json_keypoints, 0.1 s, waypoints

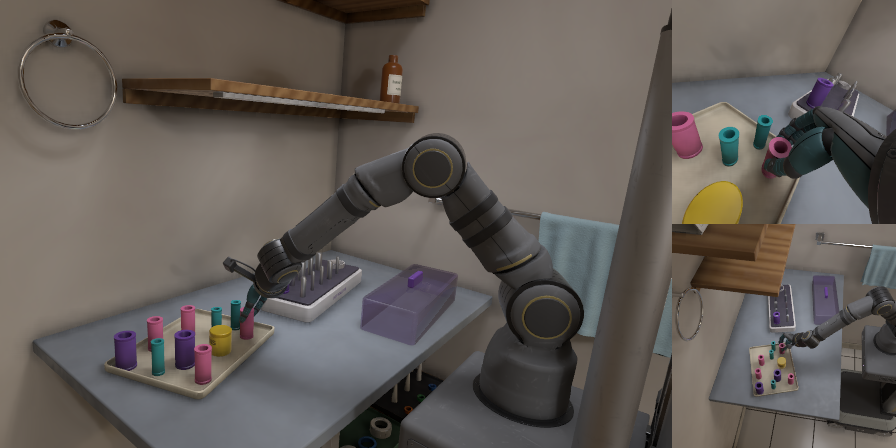R 587 115 57, 41 22 -89, 48 -88 0, 24, tips 13 19 105, 18 54 106, 3 56 105. Base. Camera -79 692 466, 60 -77 -23, -78 -62 6
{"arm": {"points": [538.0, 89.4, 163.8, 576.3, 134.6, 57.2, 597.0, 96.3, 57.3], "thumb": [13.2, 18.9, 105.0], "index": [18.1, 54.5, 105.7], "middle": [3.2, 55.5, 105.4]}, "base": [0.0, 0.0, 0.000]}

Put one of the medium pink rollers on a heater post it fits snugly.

{"arm": {"points": [538.0, 89.3, 165.8, 580.1, 127.6, 59.2, 593.2, 103.3, 59.2], "thumb": [14.1, 33.4, 101.1], "index": [17.0, 45.8, 103.5], "middle": [3.3, 53.6, 104.4]}, "base": [0.0, 0.1, 0.000]}
